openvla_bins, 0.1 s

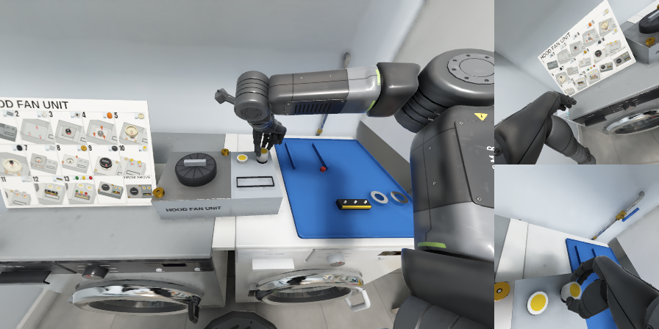R 51 -48 524, -5 74 67, 58 -53 62, 28, tips 15 24 124, 24 67 125, 6 69 125, -10 43 56, -22 42 51. L -499 145 165, -5 74 67, 25 66 -71, 96, tips 15 12 123, 21 -106 124, 4 -106 125, -13 -107 122, -28 -104 102. Base. Head -20 35. Camera 446, 5 -74 -67

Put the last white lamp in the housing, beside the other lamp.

128 129 129 128 128 128 36 128 128 128 128 128 128 128 128 128 128 128 128 128 128 128 128 128 128 128 128 128 255 128 128 128 128 128 128 128 128 128 128 128 128 128 128 128 128 128 128 128 128
